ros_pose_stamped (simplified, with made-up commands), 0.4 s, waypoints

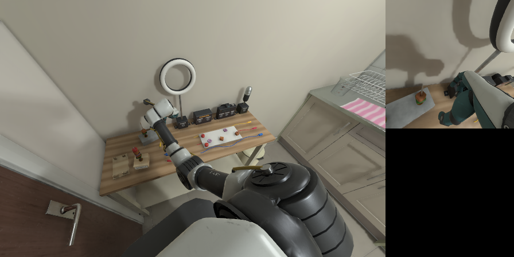R 624 -264 138, 18 15 -97, 60 -80 -1, 45, tips 15 5 123, 15 85 119, 6 44 74, -10 41 66, -21 39 60. Base. Head -36 47. Camera 57 -49 697, 55 -40 -74, -59 -81 0
pose: {position: {x: 0.6245, y: -0.2641, z: 0.1375}, orientation: {x: -0.942, y: -0.315, z: -0.112, w: 0.042}}
gripper: {position: 0.0446}
thumb: {thumb_x: 0.0150, thumb_y: 0.0048, thumb_z: 0.1231}
index: {index_x: 0.0150, index_y: 0.0852, index_z: 0.1191}
middle: {middle_x: 0.0059, middle_y: 0.0436, middle_z: 0.0744}
ring: {ring_x: -0.0100, ring_y: 0.0406, ring_z: 0.0659}
little: {little_x: -0.0211, little_y: 0.0392, little_z: 0.0597}
base: {forward: 0.0000, left: 0.0000, turn_left: 0.000}
head: {pan: -0.626, tilt: 0.828}

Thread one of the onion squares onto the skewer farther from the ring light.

pose: {position: {x: 0.5467, y: -0.3641, z: 0.1099}, orientation: {x: -0.896, y: -0.433, z: -0.096, w: 0.039}}
gripper: {position: 0.0236}
thumb: {thumb_x: 0.0165, thumb_y: 0.0196, thumb_z: 0.1066}
index: {index_x: 0.0166, index_y: 0.0717, index_z: 0.1079}
middle: {middle_x: 0.0059, middle_y: 0.0435, middle_z: 0.0742}
little: {little_x: -0.0207, little_y: 0.0393, little_z: 0.0598}
